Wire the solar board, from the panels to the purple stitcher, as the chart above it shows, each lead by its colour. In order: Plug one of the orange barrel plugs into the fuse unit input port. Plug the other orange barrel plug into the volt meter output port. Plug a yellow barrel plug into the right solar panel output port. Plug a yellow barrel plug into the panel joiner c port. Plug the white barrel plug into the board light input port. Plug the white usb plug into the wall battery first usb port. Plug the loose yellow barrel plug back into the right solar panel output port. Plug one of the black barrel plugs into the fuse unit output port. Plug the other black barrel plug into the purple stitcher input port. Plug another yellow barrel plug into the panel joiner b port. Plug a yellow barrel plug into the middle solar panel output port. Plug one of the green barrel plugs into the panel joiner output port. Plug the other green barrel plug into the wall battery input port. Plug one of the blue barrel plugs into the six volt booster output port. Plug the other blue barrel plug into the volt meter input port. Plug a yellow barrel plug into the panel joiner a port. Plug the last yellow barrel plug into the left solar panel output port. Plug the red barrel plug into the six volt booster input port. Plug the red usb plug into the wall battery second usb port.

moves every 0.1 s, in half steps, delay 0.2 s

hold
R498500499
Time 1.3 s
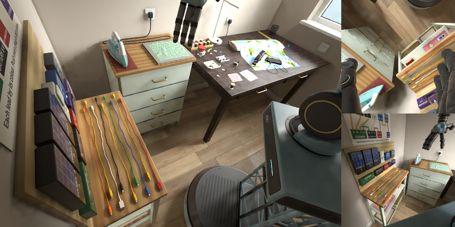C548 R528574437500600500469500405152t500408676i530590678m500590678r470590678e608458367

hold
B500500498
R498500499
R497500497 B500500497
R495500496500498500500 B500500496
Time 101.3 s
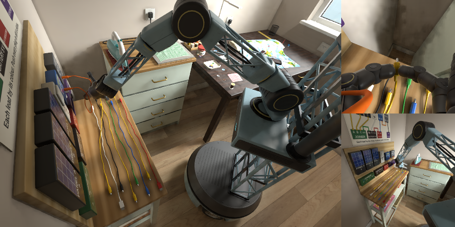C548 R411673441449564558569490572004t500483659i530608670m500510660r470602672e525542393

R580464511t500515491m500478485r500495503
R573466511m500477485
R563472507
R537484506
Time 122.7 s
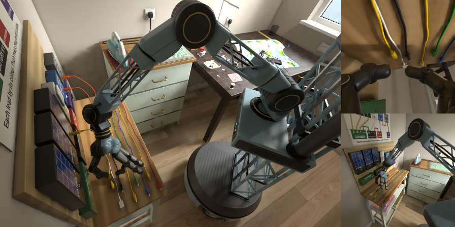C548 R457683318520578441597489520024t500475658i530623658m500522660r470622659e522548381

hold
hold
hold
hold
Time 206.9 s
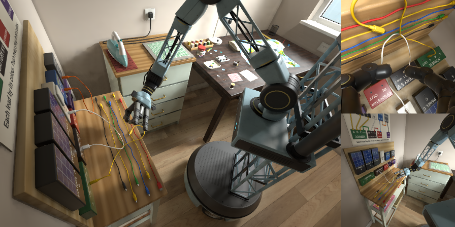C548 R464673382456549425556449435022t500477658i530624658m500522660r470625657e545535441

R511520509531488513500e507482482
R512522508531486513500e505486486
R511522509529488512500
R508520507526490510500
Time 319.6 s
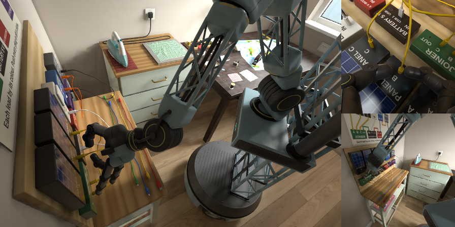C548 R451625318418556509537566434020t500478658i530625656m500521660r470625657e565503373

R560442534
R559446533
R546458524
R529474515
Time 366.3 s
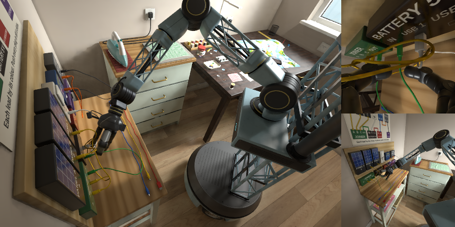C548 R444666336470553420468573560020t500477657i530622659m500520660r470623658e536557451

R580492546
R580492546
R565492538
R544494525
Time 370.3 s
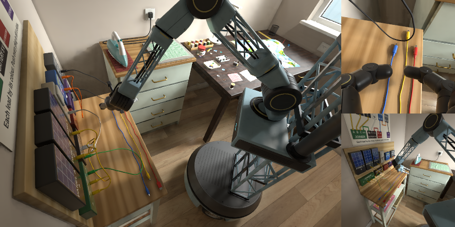C548 R434677422465568564585496552019t500478657i530622659m500520660r470625657e526543408

R477524520506506502500
R487516512e488524505
R493506508502500501500
hold
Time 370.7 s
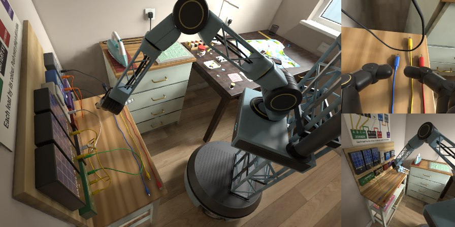C548 R428684429468565569588494546019t500478657i530622659m500520660r470625657e521551407

hold
hold
R498506506
R496512510
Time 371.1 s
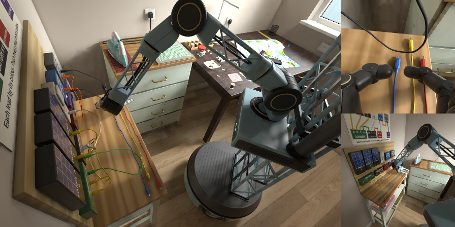C548 R428684429468564569588494546019t500478657i530622659m500520660r470625657e521552408

R494518519
R493522523
R493524520
R494524513
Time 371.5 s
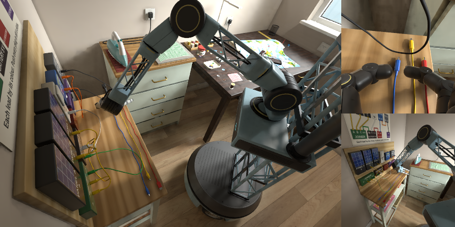C548 R426687432468564569588494546019t500478657i530622659m500520660r470625657e520555409

R498520506
R500516503
R500510500
R500508500
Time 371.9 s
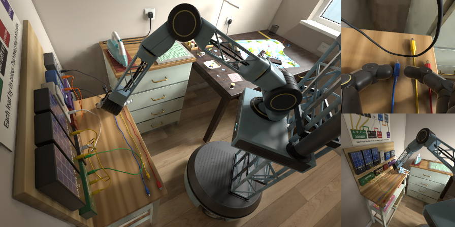C548 R425692435468564569588494547019t500478657i530622659m500520660r470625657e518559409

hold
Rt500499501
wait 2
R502506501t500502501i500503498m500497500
R502508501t500504501m500495500
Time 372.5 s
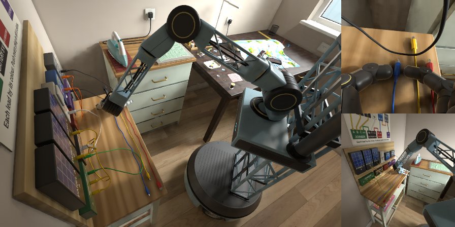C548 R425693435467564569588495547019t500478657i530622659m500520660r470625657e518559409

R502510501m500495500
Rt500504501m500495500
R504512501m500495500
Rt500503500m500495500
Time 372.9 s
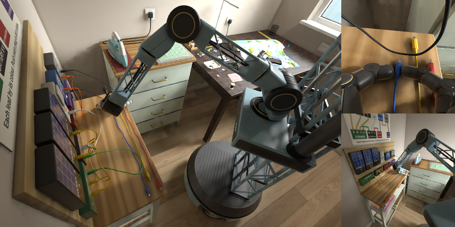C548 R425693434467564569588495547011t500481657i530624657m500515660r470625657e518559409

Rt500504500m500495500
R505510504t500499500m500499499
R506506502t500504498i500497503m500492495r500496503
R505502504t500509495i500493506m500485490r500493506
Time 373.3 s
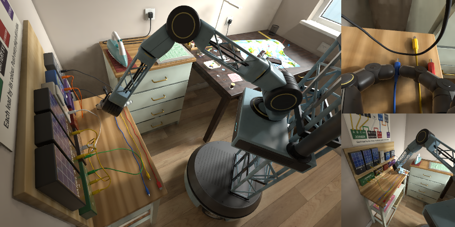C548 R425693434467564569588496547006t500482658i530625657m500512661r470625657e518559409

R503494503t500513493i500493506m500481487r500493506e502498507
R502486501i500492506m500482488r500492506
R501480498t500510495i500492506m500485491r500492506
R502478494t500507497i500492506m500490495r500492506
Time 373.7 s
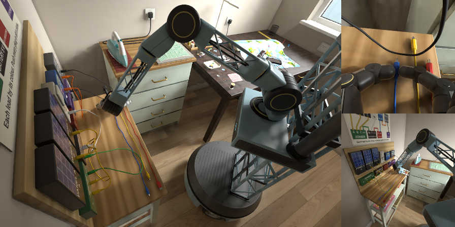C548 R425692435467564569588495547005t500483657i530618662m500511659r470618662e518559410

R505474491t500506497i500492505m500491495r500492505
R508470488i500492505r500492505
R506474487i500492505m500490495r500492505
R506480490i500492505r500492505
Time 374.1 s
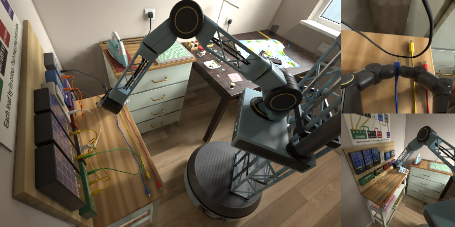C548 R426687433467564569588495547004t500483658i530608669m500511660r470608669e520555409

R504488495i500492504r500491504
hold
hold
Ri500497501r500498501
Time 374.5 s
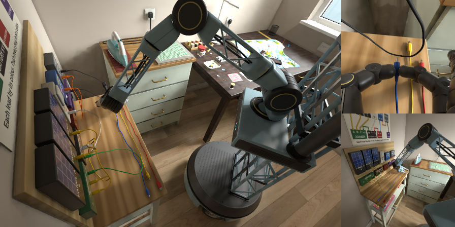C548 R427683432467564569588495547004t500483658i530599675m500511660r470598675e522551408

R501498498
R504494493497498500500
R512490484496494499500
R522480472491488498500e524464513
R528474458486484498500e535448517
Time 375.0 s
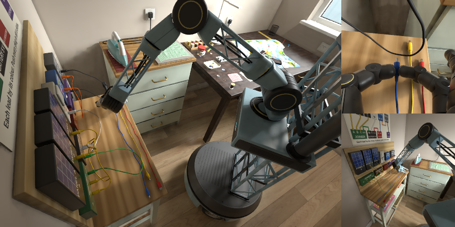C548 R428683430466566568587495548004t500483658i530595676m500511660r470595676e523549408

R532468454483478498500m500489494e544438522
R534468452480472499500t500508496m500487493
R530472457479470497500t500509495m500485491
R523478467479468497500t500510494m500483489
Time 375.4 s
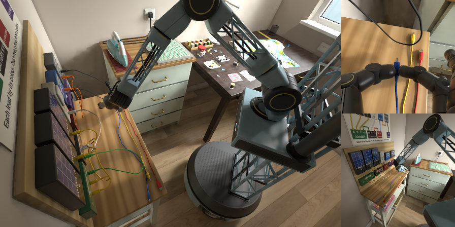C548 R433677421459572556580499560004t500483658i530595676m500511660r470595676e529540411

R514484475479468497500t500512493m500481488
R510486482479468500500t500513492m500480486
R509486484479466500500
R509488484479466500500t500514492m500478486e539482553
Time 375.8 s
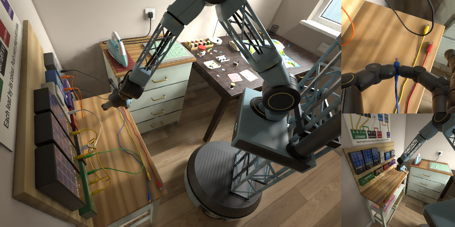C548 R438673413448579531562510578004t500483658i530595676m500510660r470595676e541528420

R507488485479466500500e536488556
R507490485479466500500e532494554
R507490485479466503500e529498555
R507490485479468503500e528504556
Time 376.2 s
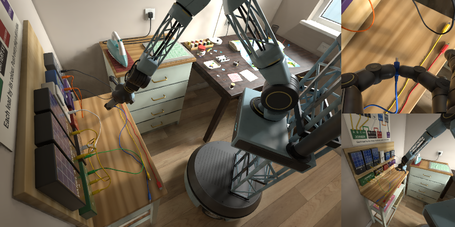C548 R439671409443582506541522589004t500483658i530595676m500510661r470595676e548525430

R508490488478468504500e526512562
R506488487478468504500
R507490485476468503500e519524564
R503492484475468505500e514532563
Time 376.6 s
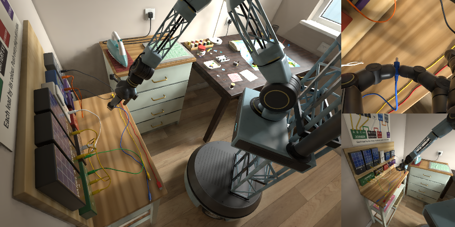C548 R441669406442580484522534591004t500483658i530595676m500510661r470595676e552525438

R496492486473468506500e505538555
R492494482473470506500e496542547
R482494479475472507500
R473498476474472509500
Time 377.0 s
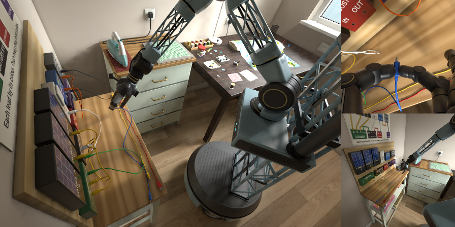C548 R441666400448572455498552586004t500483658i530595676m500510661r470595676e554533451

R464500474471474509500
R460502473471478509500
R457502470474482509500
R454500471479486509500
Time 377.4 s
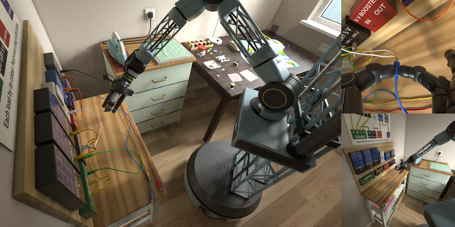C548 R434666394454559433479566572004t500483658i530595676m500510661r470595676e548547459

R453500472486490507500
R456500472490494505500t500513492i500499501m500480487r500499501
R460500476t500512493m500482489
R466500481t500510494i500498501m500485491r500498501
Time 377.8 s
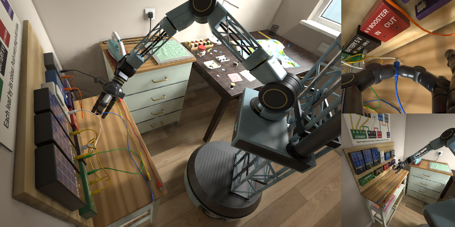C548 R425666388458549424471572563004t500483658i530595676m500510661r470595676e542557459

R475498489t500507496m500489494
R485500493i500499500r500499500
Rr500501499
Ri500501499
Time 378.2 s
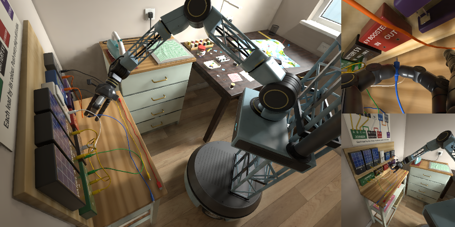C548 R419666384458548423470573561004t500483658i530593677m500510661r470593677e537561455

hold
R500500500
R498500499
R493500496500498497500
R484500494500494494500
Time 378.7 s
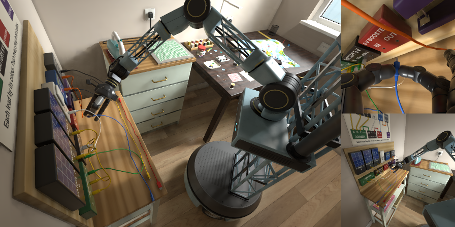C548 R418666384458548423470573562004t500483658i530594676m500510661r470594676e537561455

R472500489499490492500
R465498485502488489500
R468498485501490490500t500508496i500501500m500487493
R475498486501494493500t500510495m500485491
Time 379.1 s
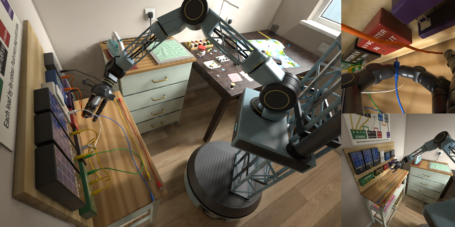C548 R414666382464549421470575560004t500483658i530594676m500510661r470594676e530564447

R481500491t500511494m500483490
R485498493t500508496i500499501m500488493r500499501
R491500495
R493500499i500499500r500500501
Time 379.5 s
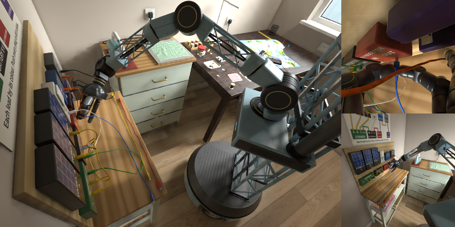C548 R409666380470551420471576559004t500483659i530595676m500510661r470594676e527566442

R494500498t500509495m500486492r500501500
Rt500511494m500484490
Rt500512493i500501500m500482488
Rt500513492m500480487
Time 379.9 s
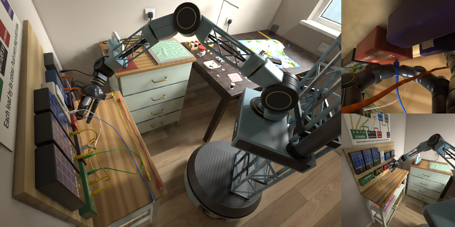C548 R408666379470551420471575559004t500483659i530594677m500510661r470594677e526567441

Rt500515491m500478485
R497500500500500500500m500477485
Rt500511493i500507497m500483488r500507496
R500500500t500503497i500517491m500497495r500520488
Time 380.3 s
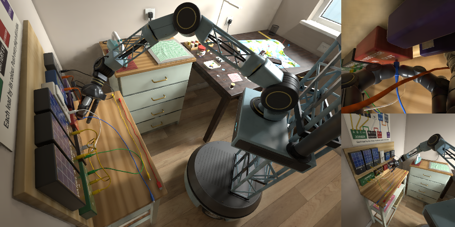C548 R408666379470551420471575559004t500483659i530595677m500510661r470595677e526567441

R501502498t500496499i500521487m500508499r500520488
R503502497t500495499i500517488m500510499r500516490
R505504497499498502500t500494501i500513490m500510501r500514490
R507506495t500496500i500510492m500505500r500510492
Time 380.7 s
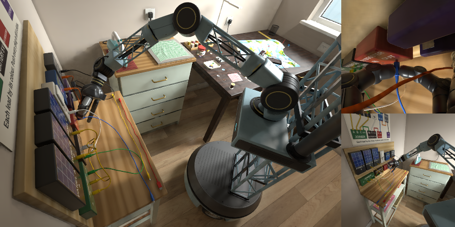C548 R408666379470551420471575559005t500483658i530609669m500511659r470610668e526567441

R505508494t500499500i500507494m500501500
R504504495
hold
R502502501500498500500r500501499
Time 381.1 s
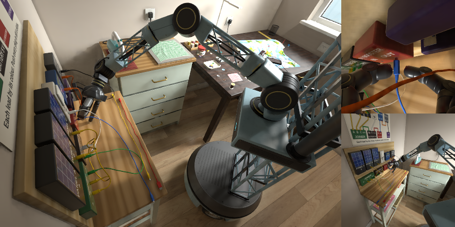C548 R409667378470551419470576558019t500478658i530624658m500520660r470624658e526568442

hold
R500500500
Rt500501500m500499500
Rt500505500m500495500
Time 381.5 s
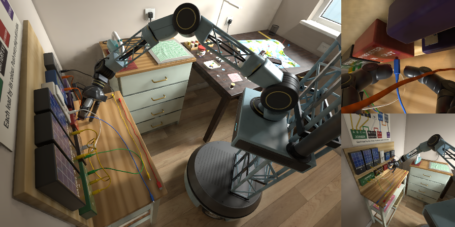C548 R410667378471551419469575558018t500478658i530625657m500520660r470624658e526568442

hold
Rm500495500r500501499
Rt500499500m500495500
Rt500498500m500495500
Rt500501499i500499501m500497498
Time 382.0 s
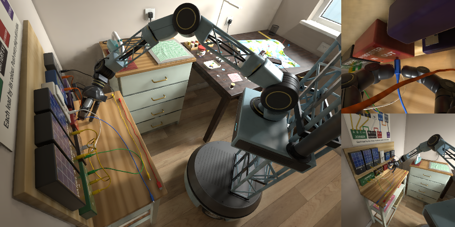C548 R410667378471551419469575558010t500482658i530625657m500515660r470624657e526568442

Rt500508496i500496504m500491494r500495504
Rt500513493i500493506m500484489r500493506
Rt500513493i500493506m500482489r500492506
R500500500t500513493i500492506m500481489r500492506
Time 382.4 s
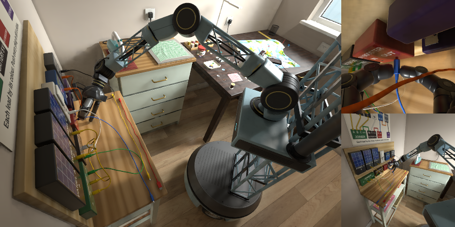C548 R410667378471551419469575558008t500481658i530624658m500512659r470623658e526568442

Rt500510495i500492506m500485492r500492506
R498500499t500506498i500492506m500490496r500492505
R494500498t500505498i500492505m500492496r500492505
R490500494t500506497i500492505m500491495r500492505
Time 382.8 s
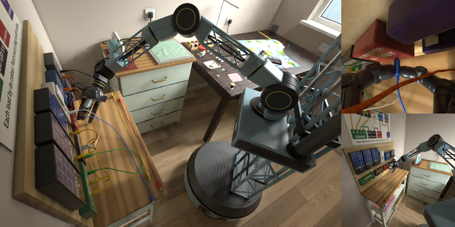C548 R410667378471551419469575558006t500483657i530613666m500512659r470612667e526568442

R488500489t500507497i500492505m500488494r500492505
R486502488t500509496i500492505m500486493r500492505
R492502491t500510495i500493504m500484491r500493503
R495502493t500511495i500496502m500482490
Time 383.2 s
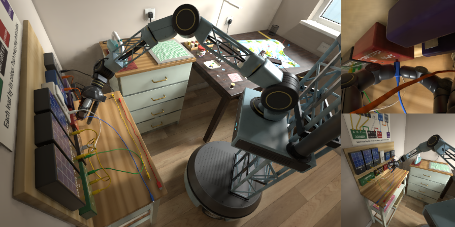C548 R408667377471551419469575558006t500483657i530604672m500513659r470602673e525569440

R498502496t500513493m500480488r500497501
R502500501t500512494i500499500r500498501
R505500504500500500500i500498500
R507500504i500498501
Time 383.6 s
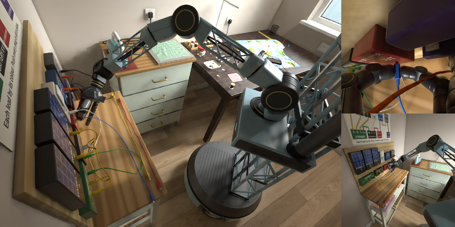C548 R408667377471551419469575558005t500483657i530598675m500512659r470596675e525569441

Rt500512494i500497501m500482490r500499500
Rt500513493m500480488
hold
hold
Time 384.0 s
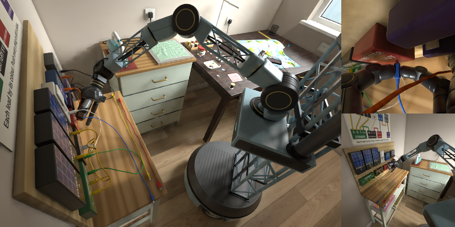C548 R408667377471551419469575558005t500484657i530595676m500512659r470594676e525568441

R502500501t500512494i500502499m500481489r500503499
R500500500t500506497i500513493m500490494r500512494
Rt500499500i500521488m500501499r500519490
R503500500t500496501i500523486m500506501r500522486
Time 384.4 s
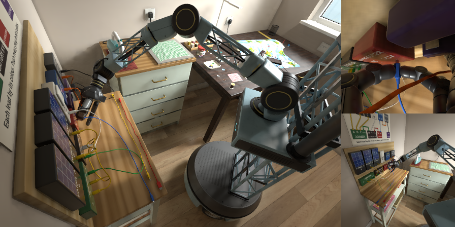C548 R408667377471551419469575558005t500484657i530595676m500512659r470596676e525568441

R506500502t500496501i500519486m500506501r500518487
R507500504t500496500m500505500r500513490
R505498504t500498500i500506495m500502500
R503498503
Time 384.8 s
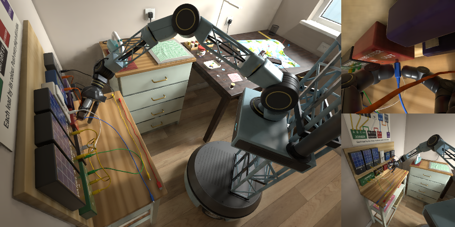C548 R409668378471551419469575558014t500480658i530621660m500518660r470619661e526568442

Rm500499500r500502498
Rr500503498
Rt500501500r500500499
Rr500502498
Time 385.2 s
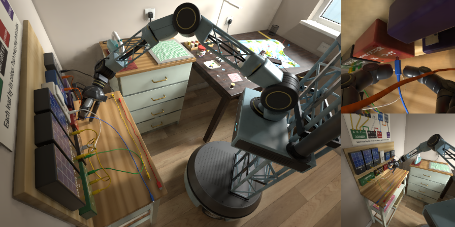C548 R410667378471551419469575558017t500479658i530625657m500519660r470625657e526567442

Rt500502500m500498500r500499500
Rt500505500m500495500
Rr500500501
Rt500504500m500495500
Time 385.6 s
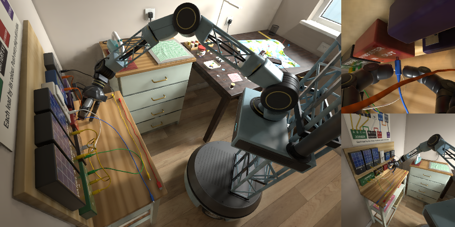C548 R410667378471551419469575558013t500481658i530625657m500517660r470624657e526567442

Rt500501499m500497498
Rt500505496i500497503m500489493r500495504
Rt500510493i500493506m500482488r500493506
Rt500512493i500491508m500480488r500493506
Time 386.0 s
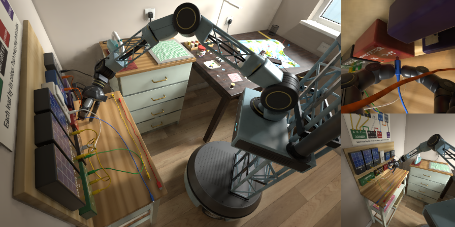C548 R410667378471551419469575558008t500483657i530625657m500514660r470624657e526567442

Rt500509495i500492506m500485492r500492506
Rt500505498i500492506m500491496r500492506
R497500500i500492506m500492497r500492505
R494500498i500492505r500492505
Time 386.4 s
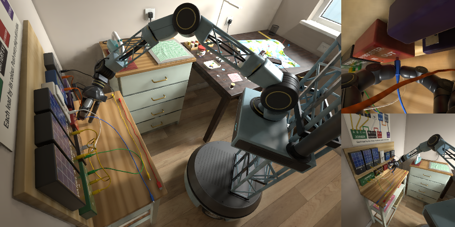C548 R410667378471551419469575558006t500484657i530614666m500513659r470614665e526568442

R492500493i500493505m500490495r500492505
R489500491t500507497i500496502m500488494r500492505
R488502489t500508496i500496502m500486492r500492505
R486502488t500510495i500500499m500483491r500491504e494512495
